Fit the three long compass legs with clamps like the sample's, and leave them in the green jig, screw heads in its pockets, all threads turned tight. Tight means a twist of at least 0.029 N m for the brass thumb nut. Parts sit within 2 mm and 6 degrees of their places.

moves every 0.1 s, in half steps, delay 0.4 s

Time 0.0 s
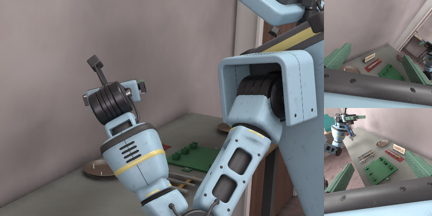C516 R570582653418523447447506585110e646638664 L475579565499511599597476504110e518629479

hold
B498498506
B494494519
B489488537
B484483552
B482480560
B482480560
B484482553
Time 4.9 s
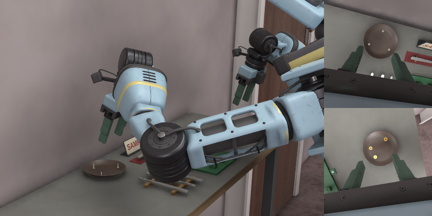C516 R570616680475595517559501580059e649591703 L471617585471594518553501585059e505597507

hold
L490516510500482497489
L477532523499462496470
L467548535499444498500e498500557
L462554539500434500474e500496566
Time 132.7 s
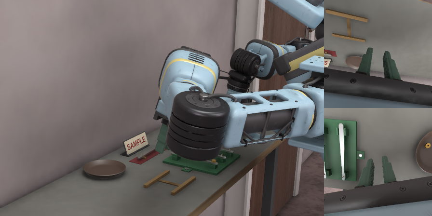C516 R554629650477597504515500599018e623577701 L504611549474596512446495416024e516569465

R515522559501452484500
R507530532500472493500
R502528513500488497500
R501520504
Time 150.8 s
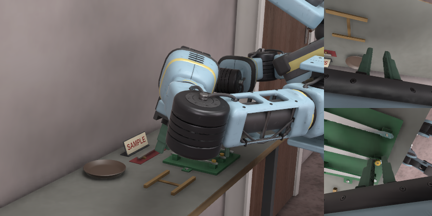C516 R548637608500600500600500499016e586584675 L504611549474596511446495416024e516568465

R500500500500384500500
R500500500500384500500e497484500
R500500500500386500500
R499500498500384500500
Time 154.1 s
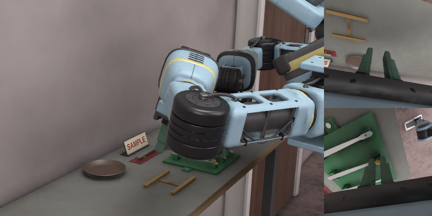C516 R548636608500600500577500436010e585573676 L504611549474596511446495416024e516568465

R500506500500610500500
R500506500500616500500
R500506500500616500500
R502506499500616500500
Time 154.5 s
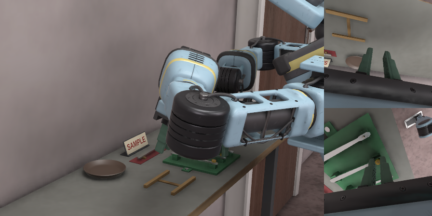C516 R548636608500600500566500425010e585574676 L504611549474596511446495416024e516568465

R502506499500616500500
R502506499499614498500e500506500
R502506499497616500500
R502506499500618500500
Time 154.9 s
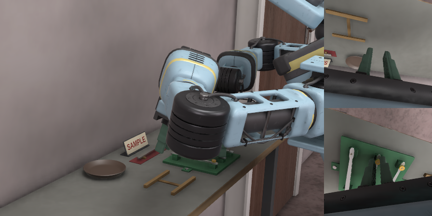C516 R548636608500600500489500401010e585574675 L504611549474596511446495416024e516568465

R502506499500616500500
R502506499500614500500
R500506500498616501500
R499506498500616500500e500508500
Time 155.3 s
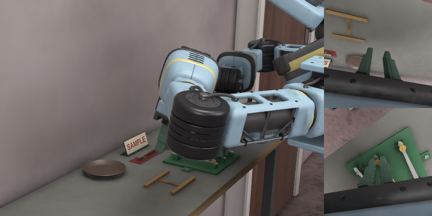C516 R548636608500600500417500444010e585575676 L504611549474596511446495416024e516568465

R499508498499616498500
R499508498500616500500
R500508500498616501500
R500508500498618501500
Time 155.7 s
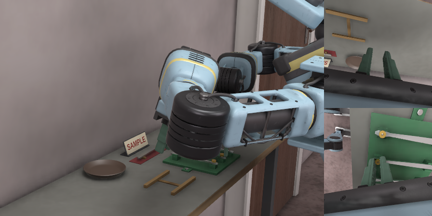C516 R548636608500600501403499526010e585578676 L504611549474596511446495416024e516568465

R500508500500618500500e500508500
R500508500500616500500
R500508500500616500500
R500508500500616500500
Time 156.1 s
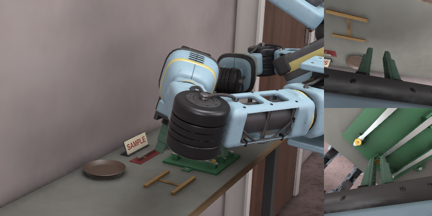C516 R548636608500600500456500590010e585579676 L504611549474596511446495416024e516568465

R500508500500616500500
R500508500500616500500
R500506500499616498500
R500504500499610498500
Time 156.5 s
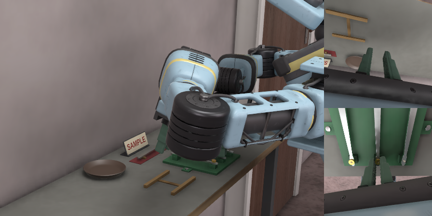C516 R548636608500600500540500591010e586581676 L504611549474596511446495416024e516569465

R501504502500568500500
R501504502500524500500
hold
hold
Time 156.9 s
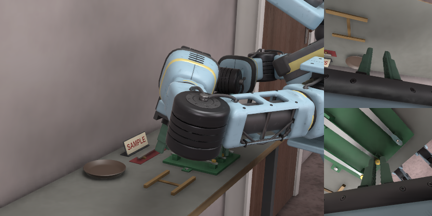C516 R548636608500600500596500529010e586584675 L504611549474596511446495416024e516569465

R500504500502500499510
R500504500502500499506
R500504500500500500500
R500500500
